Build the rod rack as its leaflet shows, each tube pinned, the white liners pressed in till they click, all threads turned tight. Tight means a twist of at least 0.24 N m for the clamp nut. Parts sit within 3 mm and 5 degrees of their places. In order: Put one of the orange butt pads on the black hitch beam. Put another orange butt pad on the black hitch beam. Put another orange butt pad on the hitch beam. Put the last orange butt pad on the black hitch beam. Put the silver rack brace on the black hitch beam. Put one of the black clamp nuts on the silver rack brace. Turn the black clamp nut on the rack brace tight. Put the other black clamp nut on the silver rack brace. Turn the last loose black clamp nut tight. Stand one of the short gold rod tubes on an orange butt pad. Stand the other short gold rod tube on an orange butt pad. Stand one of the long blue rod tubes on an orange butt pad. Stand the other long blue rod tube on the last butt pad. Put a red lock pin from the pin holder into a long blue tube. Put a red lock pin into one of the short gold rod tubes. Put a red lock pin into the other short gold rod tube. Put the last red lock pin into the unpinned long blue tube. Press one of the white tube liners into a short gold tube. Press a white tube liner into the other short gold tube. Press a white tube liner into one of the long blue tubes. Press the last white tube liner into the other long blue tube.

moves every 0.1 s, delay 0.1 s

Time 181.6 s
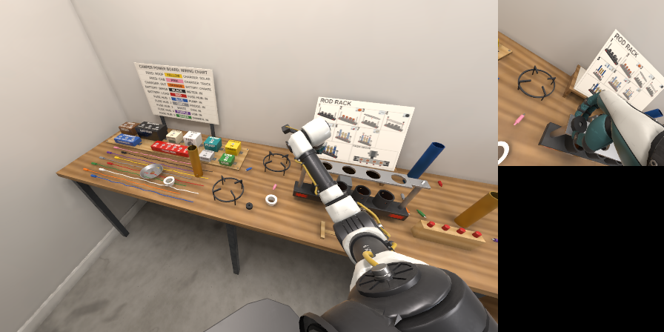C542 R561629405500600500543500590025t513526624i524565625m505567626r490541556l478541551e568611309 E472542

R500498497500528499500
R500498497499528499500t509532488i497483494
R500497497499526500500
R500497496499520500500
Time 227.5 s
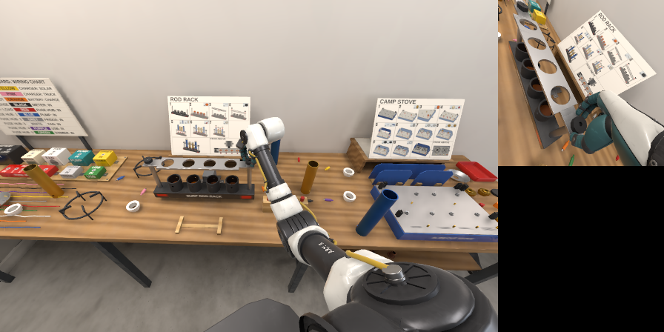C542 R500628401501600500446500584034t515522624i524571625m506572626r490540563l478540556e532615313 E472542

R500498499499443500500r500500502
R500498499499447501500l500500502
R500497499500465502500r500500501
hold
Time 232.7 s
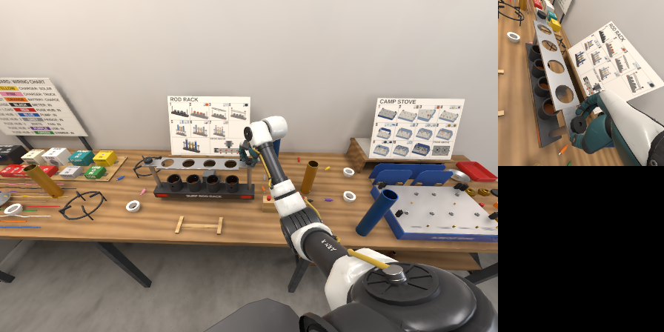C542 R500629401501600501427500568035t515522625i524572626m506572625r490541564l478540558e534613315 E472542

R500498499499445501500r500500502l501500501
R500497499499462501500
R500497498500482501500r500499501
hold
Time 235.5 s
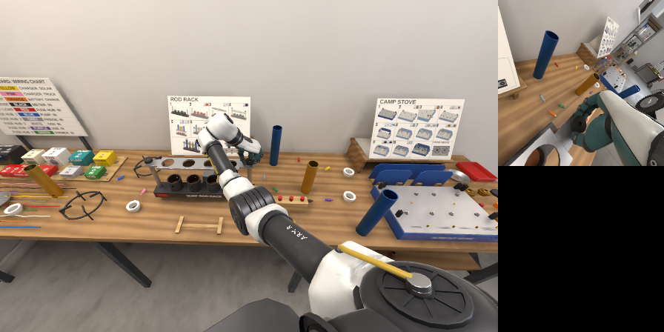C542 R501629402500600501596500529027t513525625i524566626m507567625r490541557l478541552e503597319 E472542

hold
R499497499500496500500t504511498i499493499m500496499
R498498499500490500500t501503500i500498500m500499500
R498498499500474500500t499499500i500501500m500501500
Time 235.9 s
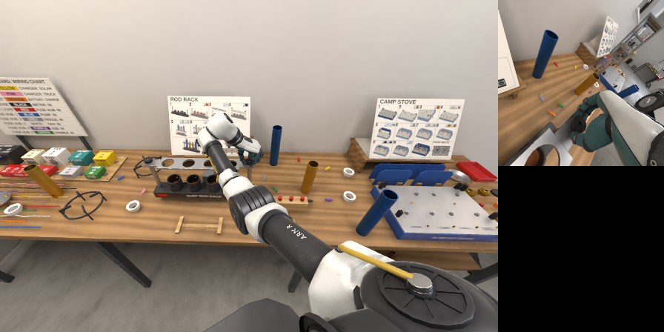C542 R501629401500600500595500531027t514525625i525567626m507567626r490542557l478542551e502596319 E472542

R499498499500458500500t499497500i500503500m500504500
R499499498500447500500t499495499i500504499m500504499
R500498498500444500500
R500498498501443500500t500498500i500504500r500499501l500500501
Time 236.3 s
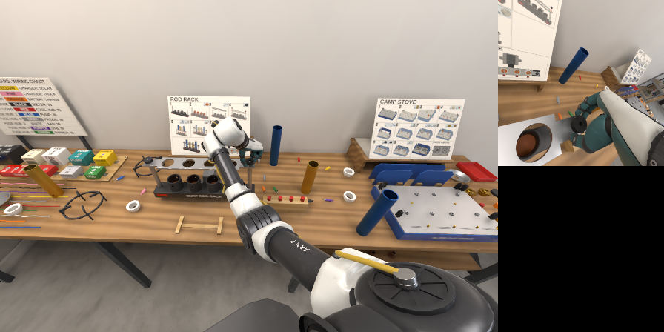C542 R501629401499600500565501576034t514521625i525570626m506571625r490542557l478542551e507608312 E472542

R500498498501443500500t501501500i499502500r500500503
R500499498501443500500i499500500r500499503l501498505
R500498499500443500500r500499507l500499504
R500498499500442500500t501501500
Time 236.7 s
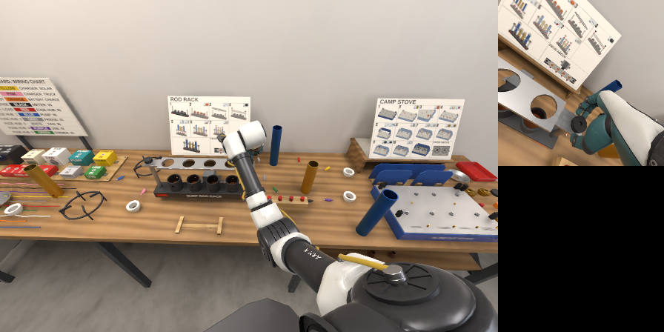C542 R501629401500600500494500600036t514521624i524572626m506572625r490541559l479540554e520617309 E472542

R500498499500443500500l500500502
R500498498500443500500r500500502
R499498498500443500500r500500502l500500502
R500498498499443500500
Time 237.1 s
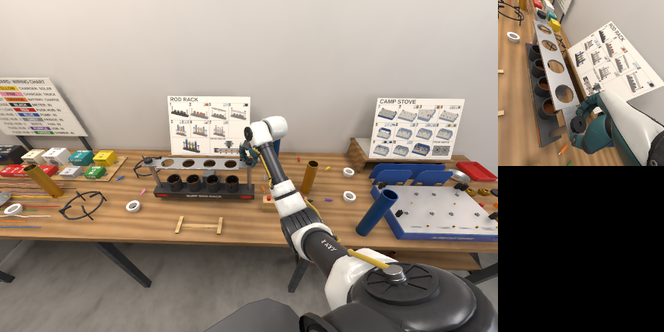C542 R500629401501600501427500568035t515522624i524572626m506572625r490540565l478540557e535614315 E472542

R500498499499446501500
R500497499499462501500
Rl501499501
R500497497500496500500
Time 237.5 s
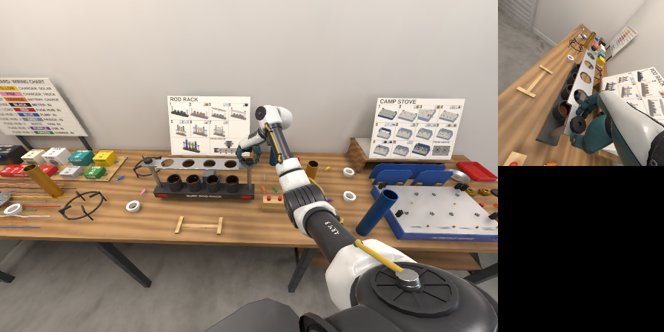C542 R500629401501600501401500514035t515522624i524572626m506572625r490540566l478540558e536601324 E472542

hold
R500498498
Rt500505500i500494500m500496500
R499499499500501500500
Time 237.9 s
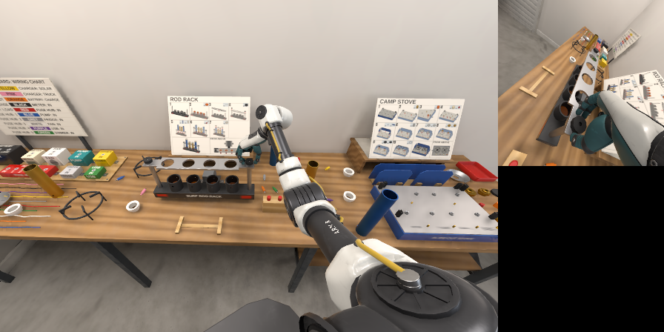C542 R500629401500600501401500513035t515522624i524572626m506572625r490540566l479539559e536601325 E472542

R499498499500503500500t500505500i500494500m500496500
R500498498500506500500t500499500i500499500m500496501
R500498498500516500500m500495500
R500499498500533500500t500502500i500497500m500499500
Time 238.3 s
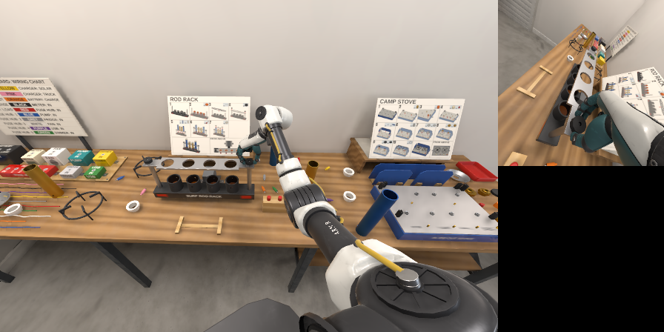C542 R500628401500600501402500518030t515523625i524568626m506567626r490540566l479539559e536601325 E472542

R500499499500549500500t501508499i499495499m500498499r500500499
R500499498500556500500t501513497i499493498m499496497r500500497l500500498
R499498498500556501500t502515496i499492497m499493497l501500497
R499498499500556500500r500500497
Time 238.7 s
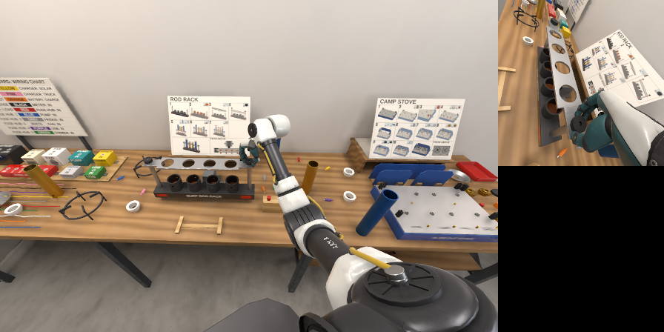C542 R501629401500600500431500572027t514525624i524567626m506568625r490540565l479539558e537612316 E472542

R499497499500557500500r500500497l501501498
R499497499500558499500i498492498r500500497l501500498
R499497498501557499500t502513497r500500497l500500498
R499497498500557499500
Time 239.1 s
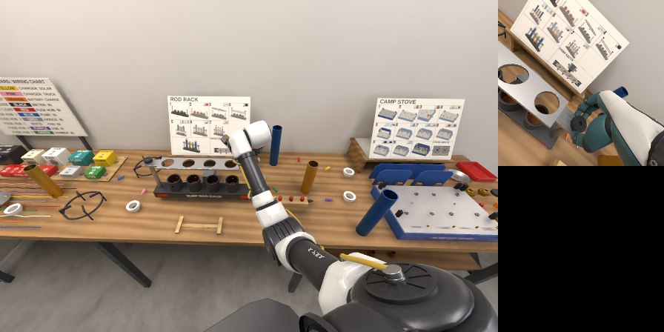C542 R501629401499600500500500600026t514525624i524566625m506567625r490540561l479540555e523617309 E472542

R499497499500557500500r500501497l500500498
R499497499500557500500
R499497498500556499500
R499497498500553499500r500501498l500501498
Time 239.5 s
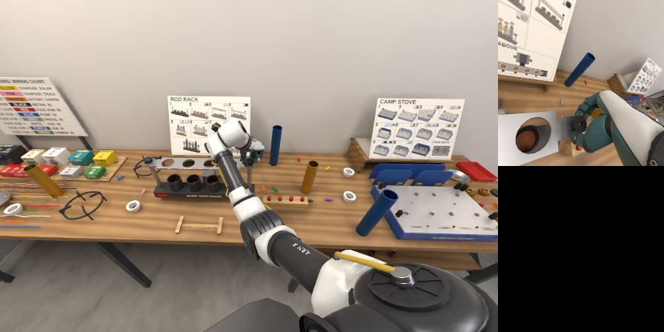C542 R501629401499600501569500573026t514525624i524566625m506567625r490541558l479540553e509610310 E472542

R499497498500547500500
R500497498500529500500
R500497498500513500500r499501499l500501499
hold
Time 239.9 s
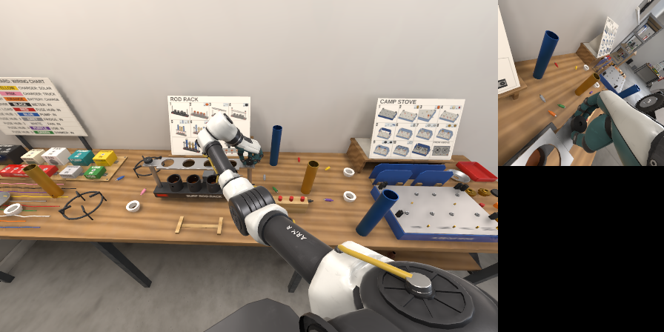C542 R501629401500600501596500529026t514525624i524566625m506567625r490541557l478541551e502597318 E472542

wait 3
R499496498
hold
hold
R499496498500496500500t502509498i499494498m500496498r500501500
